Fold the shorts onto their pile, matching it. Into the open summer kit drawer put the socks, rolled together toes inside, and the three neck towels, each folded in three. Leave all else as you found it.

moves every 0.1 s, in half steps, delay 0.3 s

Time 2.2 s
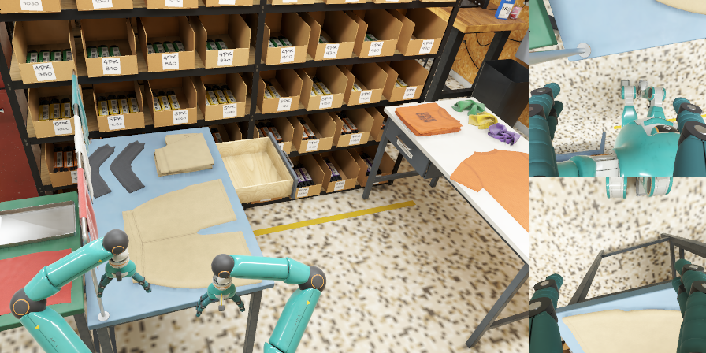C541 R496836466499600501401499489126t500425646i512574647m488574647e568798471 L419816465501600500599499511126t500575645i512426647m488426647e360794435

hold
E490503
E464511
E431522
E403531
E393534
E403531
E432522
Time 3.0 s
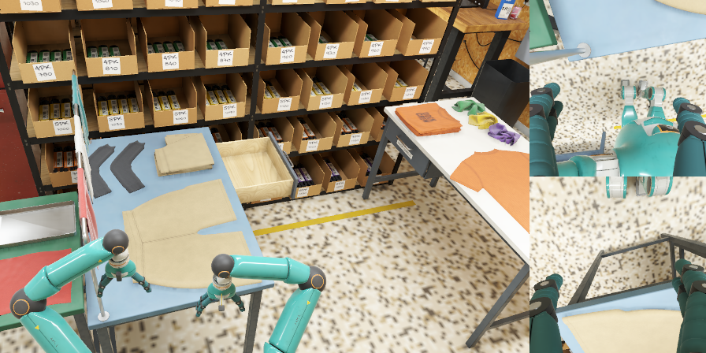C541 R496836466499600501401499489126t500425646i512574647m488574647e568798471 L419816465501600500599499511126t500575645i512426647m488426647e360794435

hold
hold
hold
hold
hold
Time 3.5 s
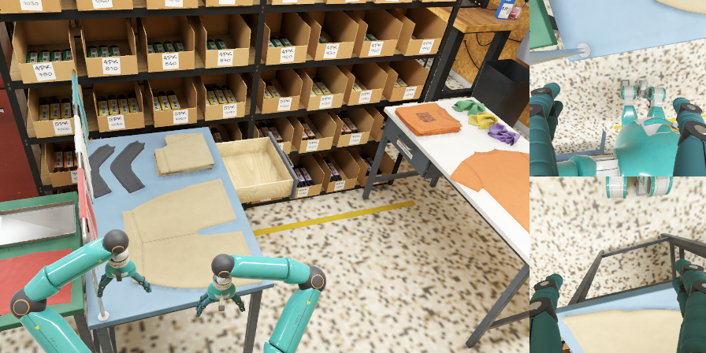C541 R496836466499600501401499489126t500425646i512574647m488574647e568798471 L419817465501600500599499511126t500575645i512426647m488426647e360794435

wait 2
B500499500
B500496501
B501493502
B501490502
B501486502
B502483503
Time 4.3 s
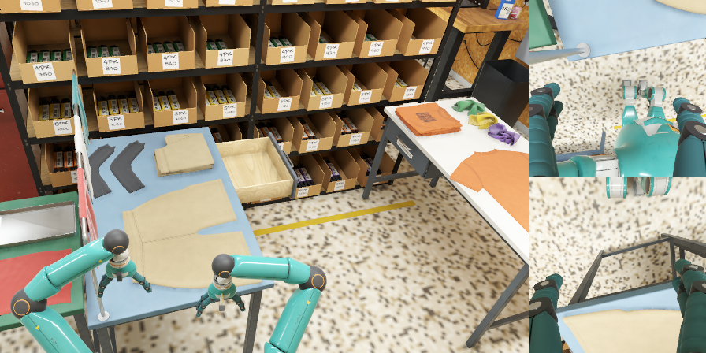C541 R497836466499600501401499489126t500425646i512574647m488574647e569798472 L420816465501600500599499511126t500575645i512426647m488426647e362794435

B502480504
B502478505
B503475505
B503472506
B503470506
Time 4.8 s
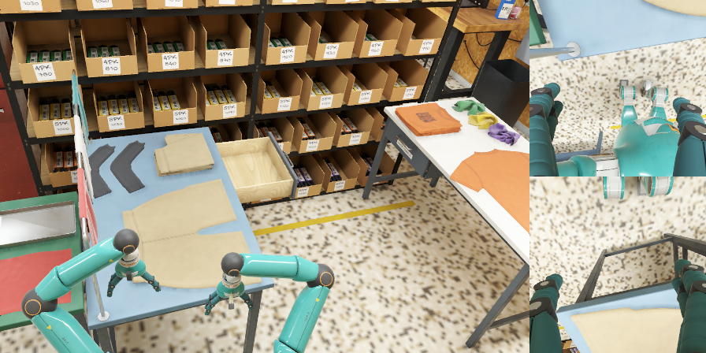C541 R505836468499600501401499488126t500425646i512574647m488574647e577798475 L428817467501600500599499513126t500575645i512426647m488426647e370794435

B503468507
B503466507
B504464507
B504463507
B504462508
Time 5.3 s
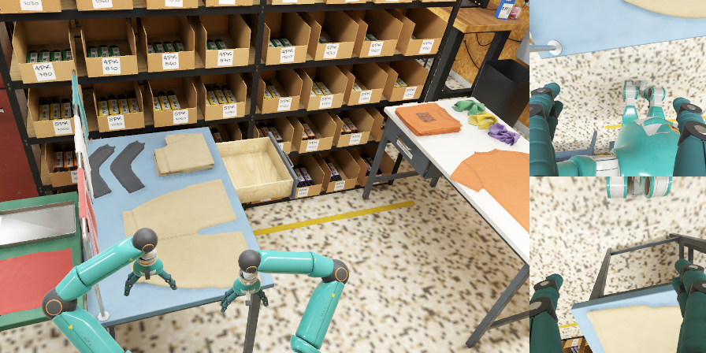C541 R519836472499600501401499485126t500425646i512574647m488574647e591798481 L442817469501600500599499515126t500575645i512426647m488426647e385794436

B504462508
B504461508
B504461508
B504461508
B504461508
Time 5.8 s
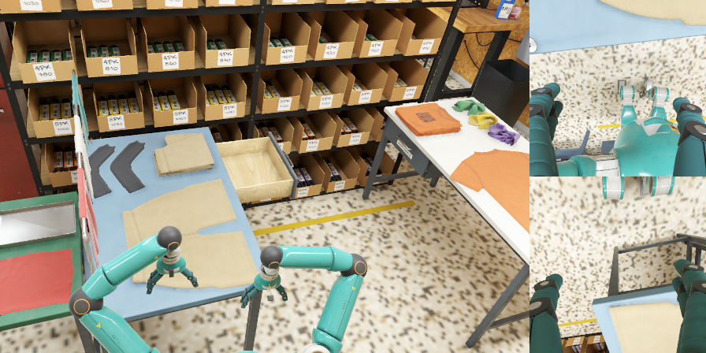C541 R536836478499600501402499482126t500425646i512574647m488574647e608798489 L459817473501600500598499518126t500575645i512426647m488426647e403794438

B504461508
B504462508
B504464507
B503465507
B503467507
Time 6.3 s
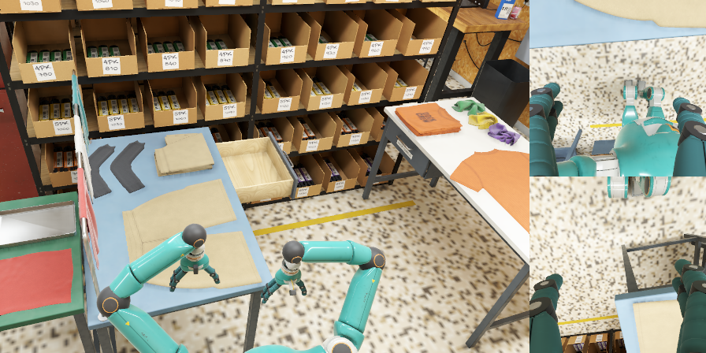C541 R554836485499600501402499479126t500425646i512574647m488574647e625798497 L477816477501600500598499521126t500575645i512426647m488426647e422794441

B503469507
B503471506
B503473505
B502476505
B502479504
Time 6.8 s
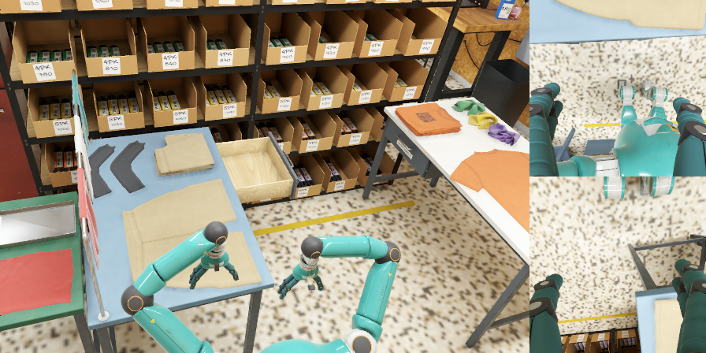C541 R568836490499600500403499477126t500425646i512574647m488574647e639798505 L492817481501600500597499523126t500575645i512426647m488426647e438794443

B502481504
B502484503
B501488503
B501491502
B500494501
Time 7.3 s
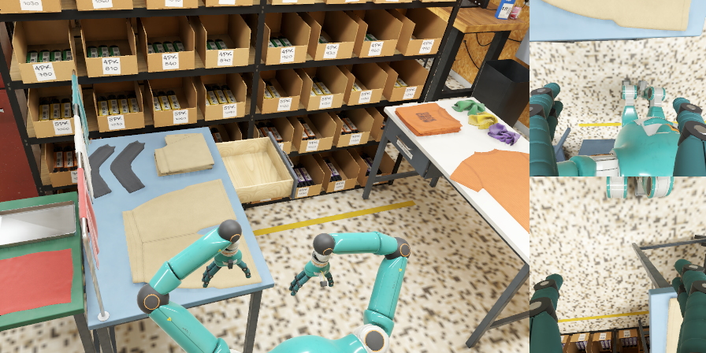C541 R577836494499600500403499475126t500425646i512574647m488574647e647798509 L500816483501600501597499525126t500575645i512426647m488426647e446794445

hold
B500499501
B501497503
B501494506
B501491508
